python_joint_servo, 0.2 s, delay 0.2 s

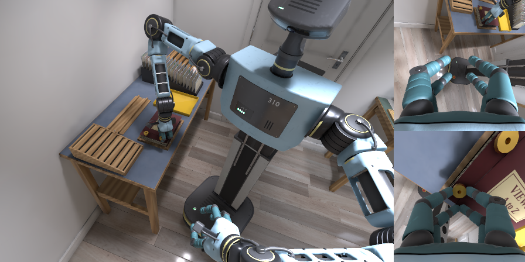R joints 0 102 -66 133 -139 37 -4, 183 -373 862, 0 0 -100, -44 -90 0, 18, tips 18 -17 131, 19 17 131, -19 7 127, -19 -7 127. L joints 82 48 -85 94 -56 73 -123, 453 81 1113, -24 -63 -74, -90 -14 41, 31, tips 19 24 131, 19 -23 131, -19 -23 131, -19 23 131. Torso joints 816. Base. Camera 638 140 1667, -56 -39 -73, -66 74 11
right.servo_j([-0.001, 1.789, -1.144, 2.328, -2.418, 0.651, -0.062])
right.gripper.move(0.018)
right.move_thumb(0.018, -0.017, 0.131)
right.move_index(0.019, 0.017, 0.131)
right.move_middle(-0.019, 0.007, 0.127)
right.move_ring(-0.019, -0.007, 0.127)
left.servo_j([1.437, 0.834, -1.478, 1.648, -0.978, 1.276, -2.141])
left.gripper.move(0.031)
left.move_thumb(0.019, 0.024, 0.131)
left.move_index(0.019, -0.023, 0.131)
left.move_middle(-0.019, -0.023, 0.131)
left.move_ring(-0.019, 0.023, 0.131)
torso.move(0.816)
base.move(0.000, 0.000, 0.000)

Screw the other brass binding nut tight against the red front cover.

right.servo_j([0.137, 1.731, -1.212, 2.320, -2.359, 0.732, 0.936])
right.gripper.move(0.003)
right.move_thumb(0.018, -0.007, 0.128)
right.move_index(0.019, 0.006, 0.127)
right.move_middle(-0.019, 0.005, 0.126)
right.move_ring(-0.019, -0.005, 0.126)
left.servo_j([1.437, 0.835, -1.478, 1.650, -0.978, 1.276, -2.141])
left.move_thumb(0.019, 0.023, 0.131)
left.move_index(0.019, -0.024, 0.132)
